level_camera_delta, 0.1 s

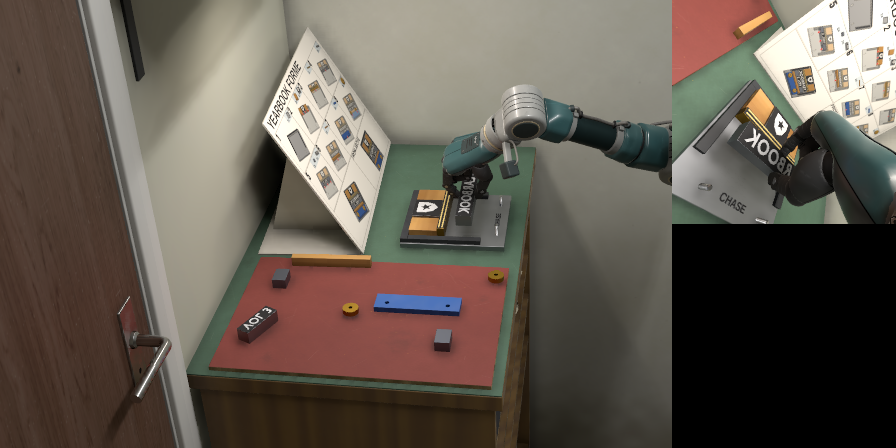R 144 1028 1737, 7 93 35, -98 1 19, 11, tips 16 29 124, 15 64 125, 7 45 62, -10 43 56, -22 42 51. Base. Camera 1096, -5 52 85, 100 9 0

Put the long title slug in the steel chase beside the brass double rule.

R499501500500500500489t504539481i508460478m500500500r500500500l500500500 B500500500
